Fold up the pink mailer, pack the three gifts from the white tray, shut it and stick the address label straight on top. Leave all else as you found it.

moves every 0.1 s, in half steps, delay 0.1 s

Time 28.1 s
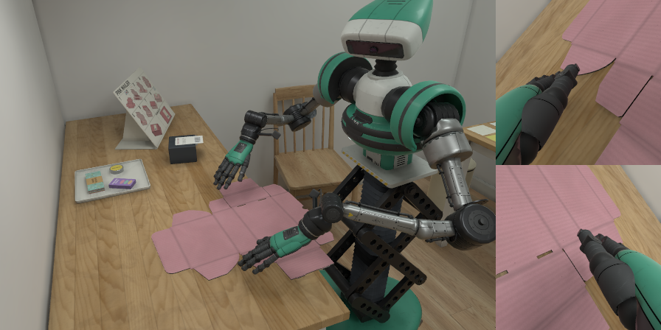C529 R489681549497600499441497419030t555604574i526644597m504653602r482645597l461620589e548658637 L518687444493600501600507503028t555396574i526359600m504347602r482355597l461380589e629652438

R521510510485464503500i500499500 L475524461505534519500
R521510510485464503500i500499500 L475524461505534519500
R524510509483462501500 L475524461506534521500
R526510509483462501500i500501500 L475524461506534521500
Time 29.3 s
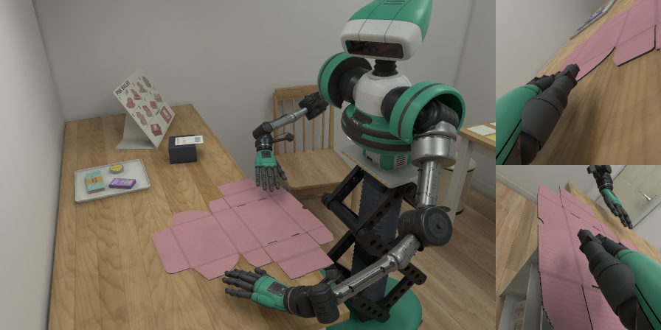C529 R518693553502595468507468406030t555604574i526644597m504653602r482645597l461621588e566652653 L504699424465590525574543448028t555396574i526359600m504347602r482355597l461380588e605654442

R585528501496488499500
R544514500
hold
R499500502
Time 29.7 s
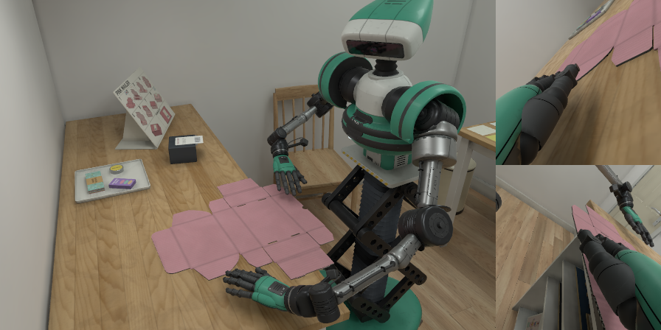C529 R532697553504594466514466407030t555604574i526644597m504653602r482645597l461621588e575651657 L504699424465590525574543447028t555396574i526359600m504347602r482355597l461380588e605654442

hold
hold
R503518500 L499508504
R506536500 L497516510
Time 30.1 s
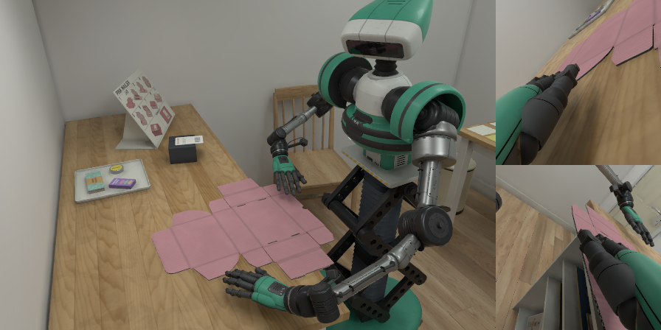C529 R532698553504594466514466407030t555604574i526644597m504653602r482645597l461621588e575651657 L504699424465591525574543447028t555396574i526359600m504347602r482355597l461380588e605654442

R506546500 L497522513
R506544500 L497520513
R506544500500502500500 L497520513
R506542500m500500499 L493518518500502500500
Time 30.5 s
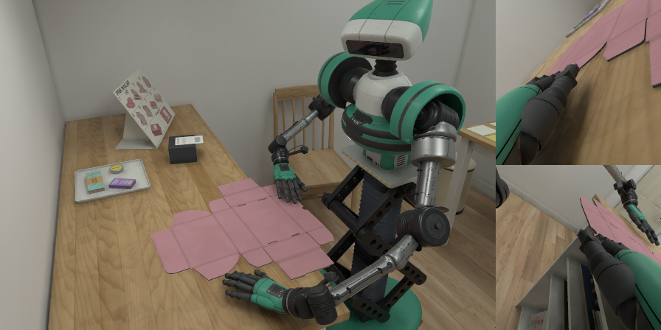C529 R533707553505594466513466407030t555604574i526644597m504654602r482645597l461621588e577653655 L504703426465591525574542447028t555396574i526359600m504347602r482355597l461380588e604656443

R506530500m500499500r500499501l499501498 L480512533500504500500
Rr500500501l500501498 L463504550500506500500
Rl499502497 L454500564500506500500
L452498567500506500500
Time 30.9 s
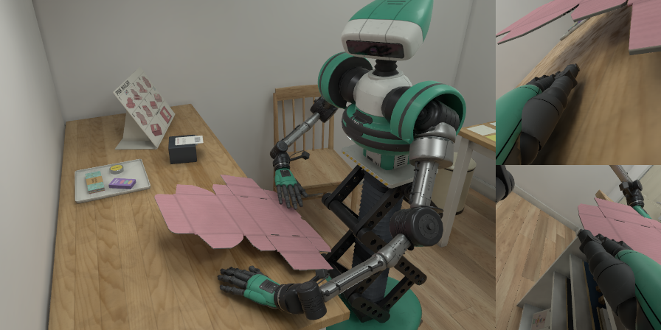C529 R534711553504594466513466407029t555604574i526644597m504653602r482645597l461622587e578655653 L499706434466591526572542445028t555396574i526359600m504347602r482355597l461380588e601657446

Rm500501500l499502496 L452498567500506500500
R498494499r500500499l499502496 L453498565500506500500
R497462497501502498500l499501496 L454500564500506500500
R495428491501506498500r500500499l499501496 L455496559502506501500e465494517
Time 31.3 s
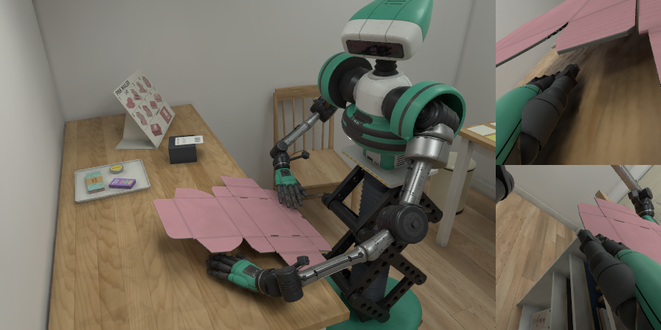C529 R534711553504594466513466407030t555604574i526644597m504654601r482645598l461623586e578655653 L489706447468591527570542442028t555396574i526359600m504347602r482355597l461380588e595658450

R489428475504518498500l500500498 L464492540499506502500
R482450459506528500500l500499502e493512489 L476488516499506502500
R477468449507534501500l500499502e500534472 L489490501
R475476445507536501500l500499503e506546458
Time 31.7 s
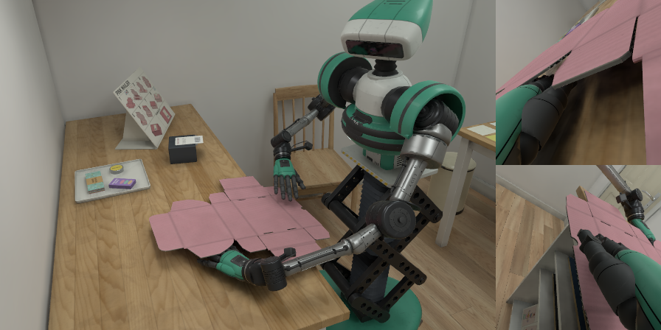C529 R531698547501595468499468405030t555604574i526644597m504654602r482645597l460623584e576653655 L482704454468591528567542439028t555396574i526359600m504347602r482355597l461380588e588656453

R477482444507536501500l500501500
R478486442506536500500 L500498500500502500500
R477492437506536500500
R480498431506536500500
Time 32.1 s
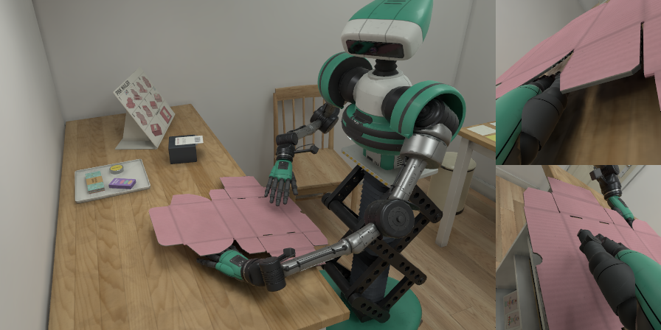C529 R526695536494596474476473407030t555604574i526644597m504654602r482645597l460623585e577664644 L482704454469591528567542439028t555396574i526359600m504347602r482355597l461380588e587655453

R481504426506536500500
R483508431507534501500
R492516460508522499500 Lm501499499
R502528491508508496500
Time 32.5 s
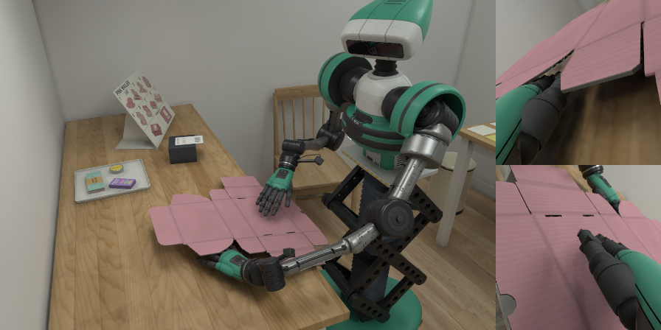C529 R522696522490597480454477414030t555604574i526644597m504654602r482645597l460623585e581676624 L482704454469591529567542439028t555396574i526359600m504347602r482355597l461380588e586655453

R508536512508500496500
R508538515508500496500
R508540515511500496500m500499502r500499502 Li500498497m500501501
R508542515512500495500i500497503r500499502e507500498
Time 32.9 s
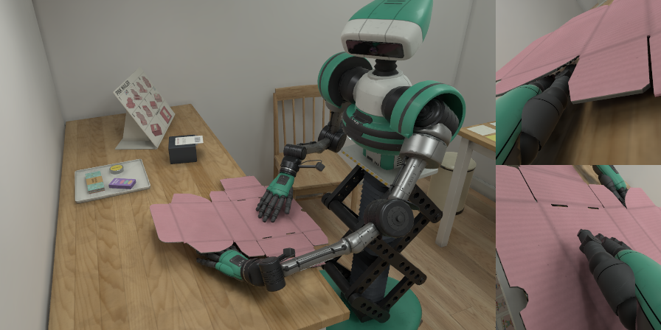C529 R523702523491598484452482414033t555604574i526645595m504658596r482648594l460623585e583676621 L482704454469591528567542438028t555396574i526359601m505346601r482355597l461380588e586655453

R507536514511500493500i500496504m501495507e505502497 Li501497496
Ri501495506m501492510e502502494 Li501496495m499500500
Ri501494507m501491512r501494508l501498502 Lt499499500i501496494
Ri501493509m501490512r501493509 Li500496494
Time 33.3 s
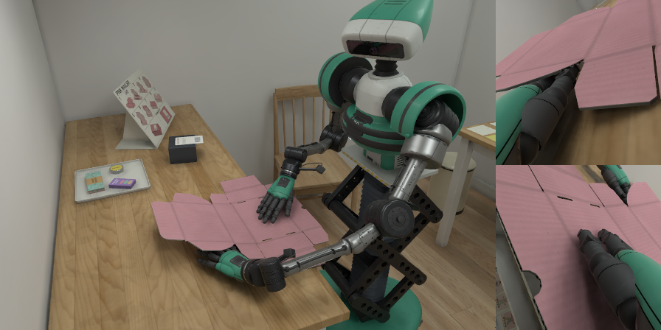C529 R523704524490598485452482414036t555604574i527649590m504661592r482650590l460623585e584676622 L482704454469591528567542438028t556396575i527359601m505347602r482355597l461380588e586655453

Ri500492510m501489514r501492510l500500499 Lt499499499i500496493
Ri500491510m501487515r500491511 L488490511501504498500i500496493
Ri500491511m501485517r500491511l499501497 L470478532501514498500i500496493
Ri500491511m501484517r500490511l499502497 L467458543500524500500i501496493
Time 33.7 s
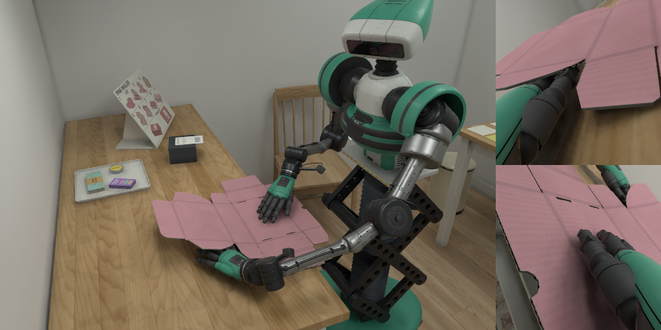C529 R523704524489598484452481414034t555604574i527647592m504659595r482648593l461621587e585676622 L481704455469591529565542437029t555396575i527357598m504347602r482355597l461380588e586655454

Ri500491510m501484517r501490511l499502496 L482440537500530500500t501500499i501496492
R506528505515498489500i500491510m501484516l499502497 L507432526500528500500i501497495
Ri500491509m501484516r501491510l500502498 L526432525500528500500i500501500
Ri500491510m501484516r501491510 L541442529498526499500i499503504
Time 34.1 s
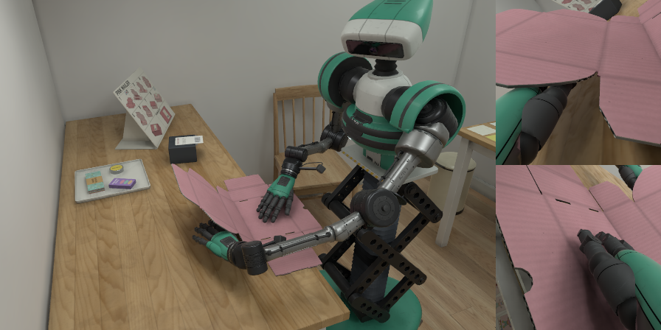C529 R523703524489598483452480415032t555604574i527645595m504656598r482646596l460621587e585676623 L479692462475590534552543426031t554396575i527354592m504347602r482355597l461379588e577649455

Ri500491509m502483517r501491509 L550452534500526497500t501499499
Ri500491509m502483517 L557468538501524498500
R506532508i500491509m502483517l500500499 L564482538501518498500t504500499i500500501
Rm502485515 L567498533493512496500t504501499e563524477
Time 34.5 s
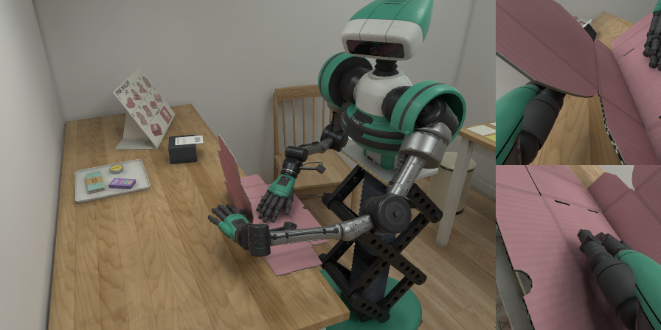C529 R523703524488598483452479415030t555604574i527644596m504655599r482645597l460623585e585676622 L490684469481591538539542418028t553395574i526357596m504347602r482355597l461379588e583651451

Ri500491509m502484516r501492508 L568512525480504493500t504501499
Rm502483517l500500499 L561520517467500496500
Rl500500499 L549526513462498502500
Rm502482517l500500499 L538528508462498508500t504502501
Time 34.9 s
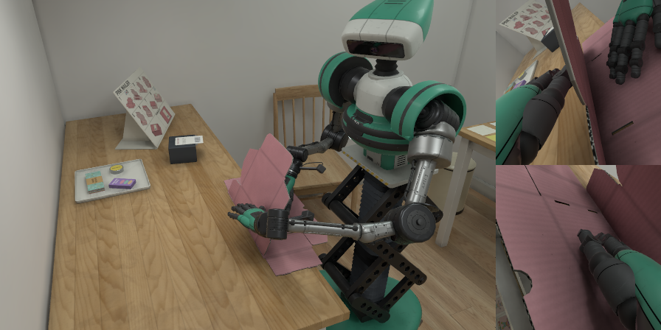C529 R523703524488598483452479415030t555604574i527643596m504655600r482645598l461620589e585676622 L503686474485596523538527412028t554394573i526356597m504347602r482355597l461379588e597655446

Rl499503496 L529530503464498509500t504503501
L521524500471498507500t505503502
Rm503481518 L510514498483500504500t504503503
Lt505503503
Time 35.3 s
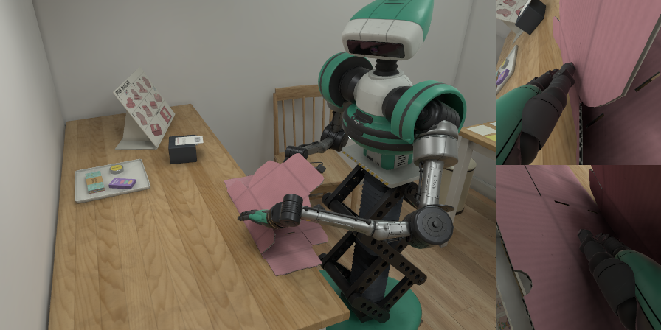C529 R523703524488598483452479415030t555604574i527643597m504655600r482644598l461620589e585676622 L509690474480598502539510409027t552393571i527356597m504347602r482355597l461379588e606655443

Rm503480518 Lt508505503
Rr501493508 Lt507505504
Lt509506504
Ri500492509m503479518r501493507 Lt508506505
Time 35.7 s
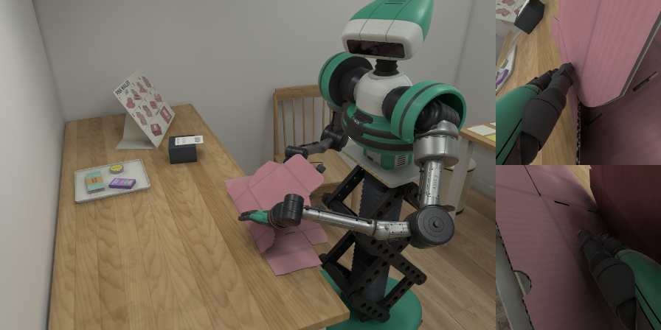C529 R523703524488598483452479415030t555604574i527643597m504655600r482644598l461620588e585676622 L509690474480598502539510408026t551393571i526356597m504347602r482355597l461379588e606655442

Rr501494506 Lt510507505
Rm503479518 L493504499501502498500t510507506
Ri500493508 L484494500515504494500t510507506
Rm503479519 L474484497529504493500t510508507
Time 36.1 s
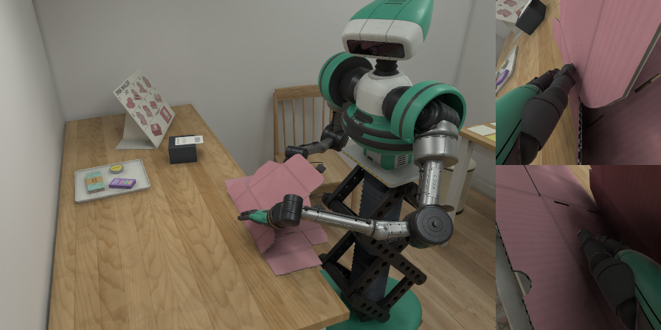C529 R523703524488598482452479415030t555604574i527643598m504654601r482644598l461621588e585676622 L508690474481598505539512409029t554395573i527356597m504347602r482355597l461379588e606655443

Ri500493507m503478519r501494506 L465478492535504493500
Ri499492508 L452476489535504496500t506505503
Ri500493507m503478519 L440478484533504501500t505503501l500501500
Rr501495505 L434486479527500505500t502501500
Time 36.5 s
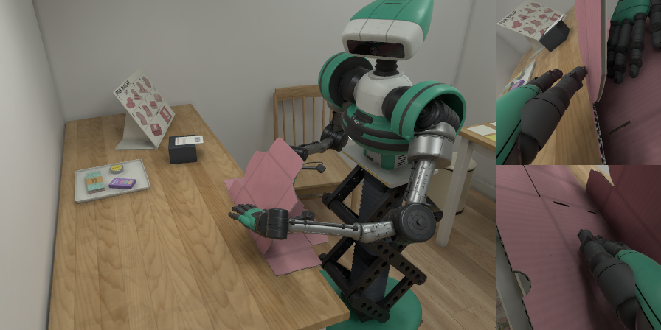C529 R523702524488598482452479415029t555604574i527642599m504654601r482644599l461621588e585676623 L501685473486595529538532413035t562402579i526356597m504347602r482355597l461379588e597655446

Ri500494506 L429496472517494504500t500499499
Ri500494505r501496504 L432508466507486504500t497497498l499496495
Ri500494505 L434520463502480501500t495495496
R506530508517500489500i500494504m503478519r501497504 L463520448499480502500t494495496
